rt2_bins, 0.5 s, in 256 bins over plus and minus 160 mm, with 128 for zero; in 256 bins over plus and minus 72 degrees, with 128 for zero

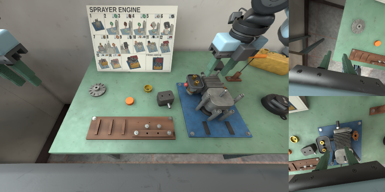R 493 -248 148, 0 0 -100, 7 -100 0, 47. L 413 319 188, 0 0 -100, 0 -100 0, 36. Base. Head 0 54. Camera 211 0 400, 58 0 -81, 0 -100 0

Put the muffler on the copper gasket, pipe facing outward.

0 113 218 119 128 128 137 83 128 128 128 128 128 128 172 128 128 128 128 128
